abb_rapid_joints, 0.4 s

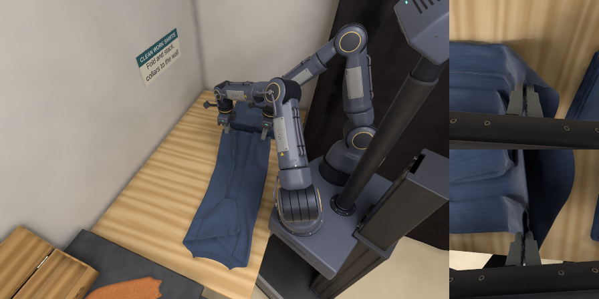R joints -26 31 -8 114 -11 38 -2, 405 -68 184, 3 16 -99, 48 -87 -13, 3. L joints -46 67 -52 68 30 68 31, 560 19 184, -2 0 -100, 48 -88 -1, 4. Torso joints 580. Base. Camera -66 596 980, 51 -45 -74, -70 -71 -5
T_ROB_R: MoveAbsJ [-26.0,31.1,-8.4,113.6,-10.5,37.6,-1.5], vmax, fine, tool0;
T_ROB_R: g_MoveTo 3.3;
T_ROB_L: MoveAbsJ [-46.3,67.3,-51.9,67.9,30.3,68.0,31.5], vmax, fine, tool0;
T_ROB_L: g_MoveTo 3.6;
Set_torso [580.0];
Set_base [0.0,0.0,0.0];

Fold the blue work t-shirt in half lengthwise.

T_ROB_R: MoveAbsJ [-31.3,27.6,-5.8,111.6,-7.9,45.2,3.1], vmax, fine, tool0;
T_ROB_R: g_MoveTo 0.0;
T_ROB_L: MoveAbsJ [-47.0,58.1,-53.3,75.2,28.3,69.2,26.7], vmax, fine, tool0;
T_ROB_L: g_MoveTo 0.0;
